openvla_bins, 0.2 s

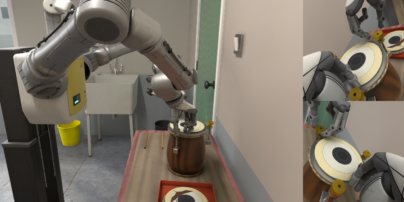R 119 117 866, 1 96 29, 77 -19 61, 35, tips 14 25 134, 25 77 135, 7 76 135, -11 44 71. L 110 62 1053, 1 96 28, -69 -20 70, 21, tips 15 -32 134, 26 -68 135, 7 -69 134, -11 -47 60. Base. Camera 595, -1 -96 -28

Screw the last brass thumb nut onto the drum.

119 124 139 128 128 128 85 128 128 128 128 128 128 128 128 128 128 128 128 128 128 128 128 128 128 16 128 127 128 128 129 129 128 128 128 128 128 128 128 128 128
